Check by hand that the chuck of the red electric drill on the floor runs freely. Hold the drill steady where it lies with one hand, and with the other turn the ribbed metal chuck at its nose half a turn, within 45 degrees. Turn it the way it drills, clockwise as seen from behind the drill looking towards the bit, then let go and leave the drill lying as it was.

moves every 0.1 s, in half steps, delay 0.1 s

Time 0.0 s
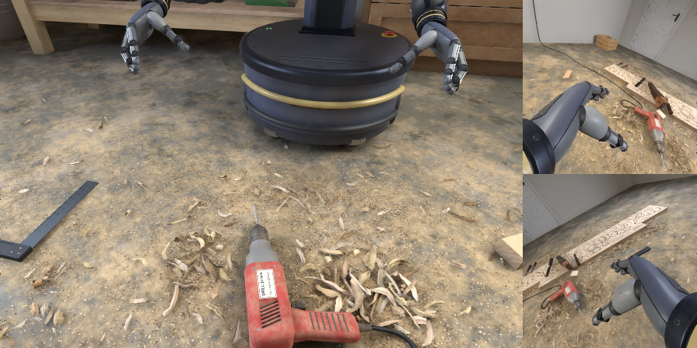C539 R447561435554556437421507439096t515488623i521606624m504606625r487607622l472604602e467549555 L583566416438556445438508578096t515512623i521394624m504394625r487393622l472396602e634545533

hold
Lt507496501i500497499m500499500
Lt537474501i501491496m500491499r500496499
Lt558443487i503475486m500478495r499487495l497496497
Lt550418467i505470479m500461483r497472485l494491493
Lt510412453i505470475m500465479r496469480l490484486
Lt486438464i503484485m501478484r496479484l491484485
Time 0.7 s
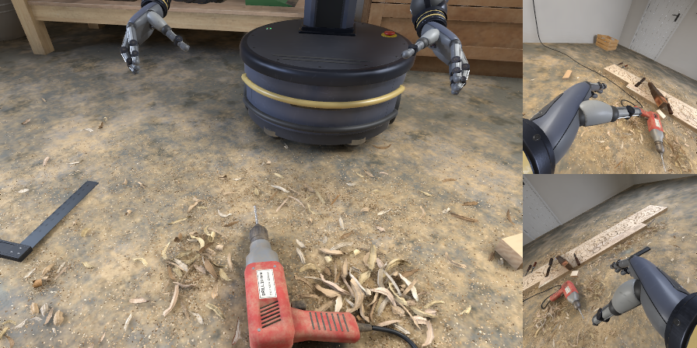C539 R447561435554556437421507439096t515488623i521606624m504606625r487607622l472604602e467549555 L583566416438556445438508578074t574460612i524373613m504370620r486379616l470394601e634545533

Lt480468481m501491491r498489489l493487487
Lt487488493i500497496l497495494
Lt492495498l499497496
hold
Ri501500500r500489501l500498501 Li500500499
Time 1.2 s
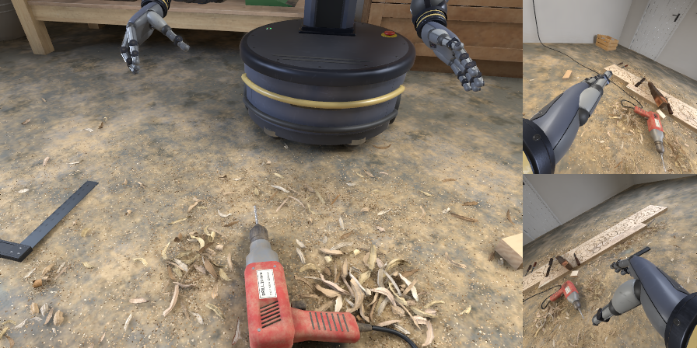C539 R447561435554556437421507439096t515488623i521606624m504606625r487607622l472604602e467549555 L583566416438556445438508578029t558397575i526358600m505347602r483355598l460378586e634545533

Ri502500500m501500500r500458494l502476507
Ri502500500m502500500r502437467l506446496 Li500499499
Rm502500500r503449447l507439468 Lt501500500i500499499
Rr502476456l505461455 Li501496495
Rl501489465 Lt501500500
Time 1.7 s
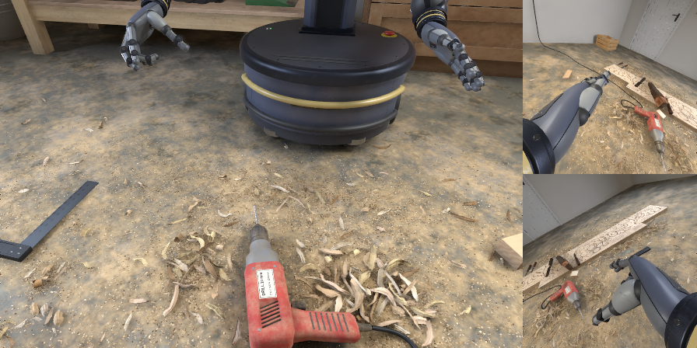C539 R447561435554556437421507439096t515488623i523605624m505606625r488550603l476563606e467549555 L583566416438556445438508578027t555396575i526360602m505347602r483355597l460377585e634545533

Rr500500496l500501484
Rt500501500i501498501m500499500r500501496 Lt501500500
R503500493503502500500t500509501i500492501m500491500r500501496l501500497 L497502497500504497500t499500500
R511502480t500510501m500490500 L489504494498510493500
R522506466506506499500i500495500m500495500 L482506491496518489500t499499500
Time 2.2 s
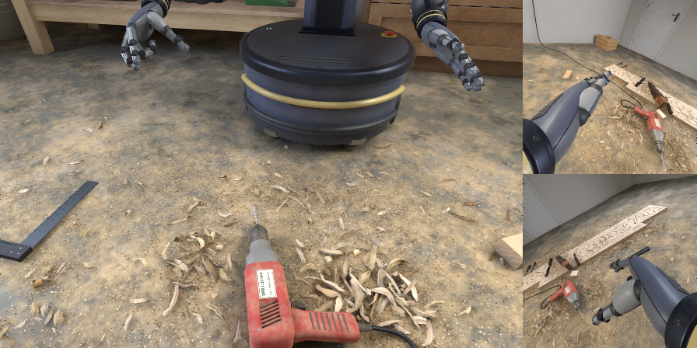C539 R447561435554556437421508440096t515490624i524602625m506604625r490540567l478539561e467549554 L582566416438556445439509579028t557397575i527359601m505347602r483355597l460377585e635545533

R530510453511508499500t500502501i501500500l500500499 L476508486494524482500
R534508445514510498500t500508501i500496501m500496500r500500498l500500498 L473512483493528479500
R534508442511510499500t500501500i500498500m500498500r500501500l500500499 L471512482493530479500t497499500
R534508442511510499500t500499500r500500501 L471510482493530479500t495498500
R534510442513510500500t500496499r500500501l500500501 L470510483493530479500
